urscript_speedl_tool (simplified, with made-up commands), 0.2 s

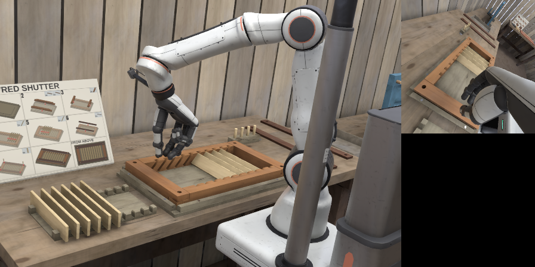R -44 580 1464, -16 98 -13, 76 20 62, 13, tips 22 50 177, 34 83 178, 9 84 178, -14 57 94, -30 55 85. Base. Camera 725, 4 33 94, 99 -11 0

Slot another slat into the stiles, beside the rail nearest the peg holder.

speedl(in_tool([-0.012, -0.223, 0.090, -0.06, 0.00, -0.03]), a=5)
rq_move(231)
set_thumb([0.000, 0.000, 0.000])
set_index([0.000, 0.000, 0.000])
set_middle([0.000, 0.000, 0.000])
set_ring([0.000, 0.000, 0.000])
set_little([0.000, 0.000, 0.000])
set_base([0.000, 0.000, 0.00])
